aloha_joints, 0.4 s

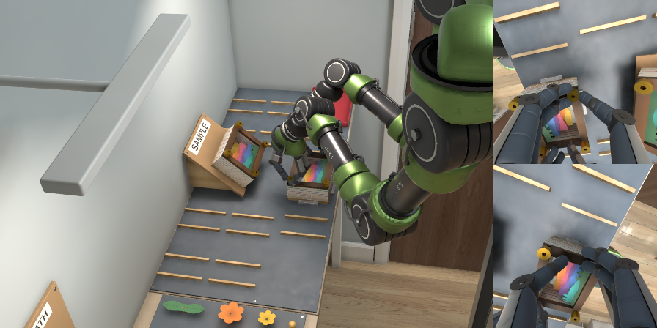R joints 38 -13 119 36 -86 121, 378 -367 72, 1 0 -100, -90 -43 -1, 19, tips 0 -18 145, 12 18 146, -12 17 146. L joints -58 22 78 -27 -70 -135, 424 -240 75, 0 0 -100, 96 -27 0, 8, tips 0 14 145, 12 -12 147, -12 -11 146. Torso joints 673. Base. Camera 158 946 1128, 24 -74 -63, -97 -24 -8
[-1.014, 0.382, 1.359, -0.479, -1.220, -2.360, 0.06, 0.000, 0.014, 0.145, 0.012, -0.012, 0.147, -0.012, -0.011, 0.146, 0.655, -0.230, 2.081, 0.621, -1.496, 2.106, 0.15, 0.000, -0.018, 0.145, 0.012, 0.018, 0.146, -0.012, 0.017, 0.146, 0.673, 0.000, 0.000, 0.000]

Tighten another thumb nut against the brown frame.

[-1.013, 0.382, 1.361, -0.476, -1.220, -2.365, 0.19, 0.000, 0.021, 0.146, 0.012, -0.019, 0.147, -0.012, -0.020, 0.147, 0.650, -0.232, 2.069, 0.616, -1.487, 2.104, 0.16, 0.000, -0.019, 0.145, 0.012, 0.018, 0.146, -0.012, 0.019, 0.147, 0.673, 0.000, 0.000, 0.000]
